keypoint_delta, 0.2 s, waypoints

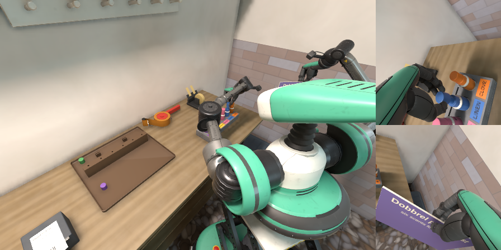R 595 375 805, 0 100 0, -1 0 100, 0, tips 16 39 124, 25 51 126, 5 52 125, -10 43 56, -22 42 51. L 275 572 933, -17 98 5, 15 7 -99, 17, tips 15 -30 124, 24 -62 126, 6 -63 125, -10 -43 56, -22 -42 51. Base. Camera 717, 1 63 77, 100 -2 0

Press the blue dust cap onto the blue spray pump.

R500500500t504522491i496489495m500492496r500499500l500500500 L498503500498498516503500486t501485496i498509497m500506498r500500500l500500500 B500500500
